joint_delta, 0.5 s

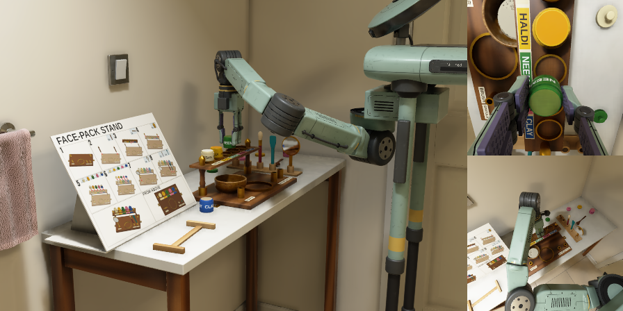R joints -66 108 67 102 66 107 48, 662 90 962, 0 -1 -100, 100 -2 0, 38. Torso joints 545. Base. Camera -208 1742 1324, 45 -87 -22, -89 -46 0

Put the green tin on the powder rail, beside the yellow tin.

R481527529481492475543492 B500500500
